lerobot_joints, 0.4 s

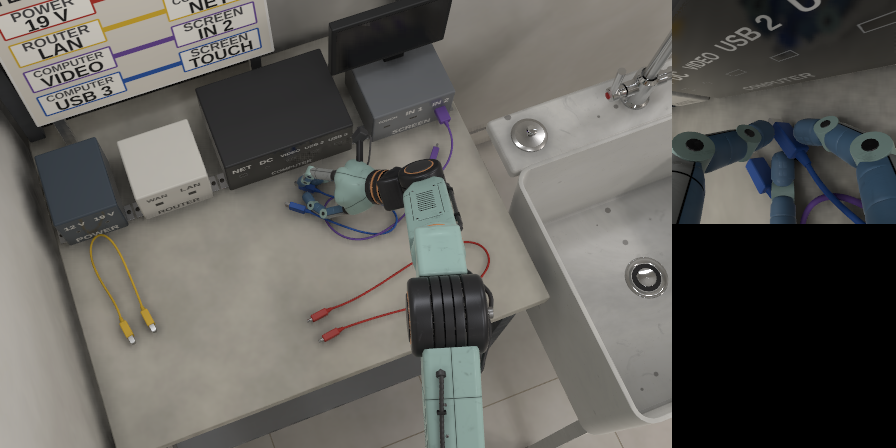R joints 26 46 79 77 53 58, 650 -134 18, 59 53 -61, -45 -41 -80, 18, tips 0 -17 146, 16 8 146, -15 8 147. Torso joints 182. Base. Camera 83 145 1454, 31 -18 -93, -48 -88 1
{"j1.pos": 26.4, "j2.pos": 45.9, "j3.pos": 79.2, "j4.pos": 77.4, "j5.pos": 53.5, "j6.pos": 57.8, "grip.pos": 13, "thumb_x.pos": 0.0, "thumb_y.pos": -17.0, "thumb_z.pos": 146.5, "index_x.pos": 15.6, "index_y.pos": 7.9, "index_z.pos": 146.4, "middle_x.pos": -15.2, "middle_y.pos": 7.7, "middle_z.pos": 146.8, "t1.pos": 181.5, "forward.pos": 0.0, "left.pos": 0.0, "turn_left.pos": 0.0}

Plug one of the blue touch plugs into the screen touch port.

{"j1.pos": 26.6, "j2.pos": 45.8, "j3.pos": 79.2, "j4.pos": 77.3, "j5.pos": 53.6, "j6.pos": 57.8, "grip.pos": 4, "thumb_x.pos": 0.0, "thumb_y.pos": -10.9, "thumb_z.pos": 146.4, "index_x.pos": 8.7, "index_y.pos": 4.9, "index_z.pos": 146.8, "middle_x.pos": -8.8, "middle_y.pos": 4.9, "middle_z.pos": 146.9, "t1.pos": 181.5, "forward.pos": 0.0, "left.pos": 0.0, "turn_left.pos": 0.0}
